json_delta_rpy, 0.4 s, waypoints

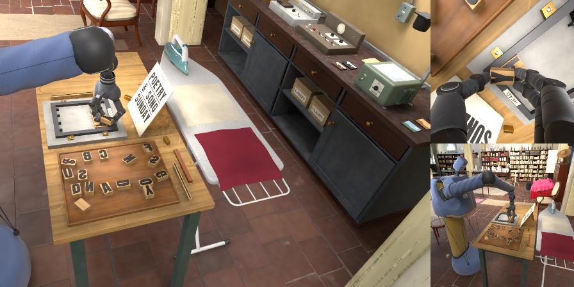R 702 69 943, -1 0 -100, -76 65 1, 46, tips 0 -35 176, 15 34 178, -15 34 178. Base. Camera 507 -1172 1917, 40 65 -64, 91 -38 18

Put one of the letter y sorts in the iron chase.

{"arm": {"position": {"x": -24.0, "y": 113.4, "z": 0.3}, "rotation": {"roll": 0.4, "pitch": -0.4, "yaw": 28.5}, "grip": 0.21, "thumb": {"thumb_x": 0.0, "thumb_y": 9.8, "thumb_z": -2.1}, "index": {"index_x": 0.0, "index_y": -7.2, "index_z": -1.1}, "middle": {"middle_x": 0.0, "middle_y": -7.2, "middle_z": -0.9}}}
